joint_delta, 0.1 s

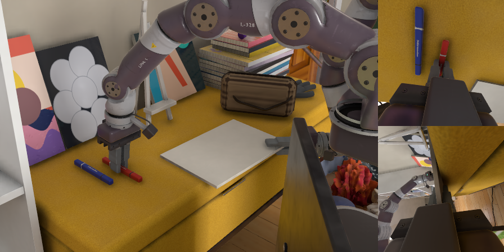R joints -17 65 81 55 -31 -108 79, 348 15 6, 69 73 0, 0 -1 -100, 12. L joints 20 65 14 58 3 37 -23, 566 366 16, 10 0 -100, -1 -100 0, 13. Torso joints 389. Camera -179 974 612, 58 -68 -46, -75 -66 2

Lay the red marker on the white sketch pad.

R500501500498500497500488 L501478501515500506499487
